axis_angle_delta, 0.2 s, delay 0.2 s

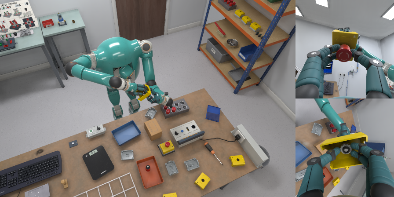R 509 11 443, 7 70 -71, 31 66 68, 25, tips 0 -20 144, 12 22 146, -12 22 146. L 512 49 410, -6 -69 72, -98 19 10, 23, tips 0 20 144, 12 -19 145, -12 -20 145. Base. Camera 1306 -321 1564, -53 25 -81, 41 91 1

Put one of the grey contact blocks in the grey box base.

right position: -0.4 -6.6 3.0; rotation: -0.23 -0.56 0.80 10.1; gripper: 3.9; thumb: 0.0 -1.0 0.0; index: 0.0 0.7 0.0; middle: 0.0 0.8 0.0
left position: -0.1 0.6 -0.3; rotation: 0.92 0.32 -0.24 3.6; gripper: 0.8; thumb: 0.0 -2.4 -1.1; index: 0.0 1.8 -0.7; middle: 0.0 2.1 -0.8
base: 0.0 0.0 0.0
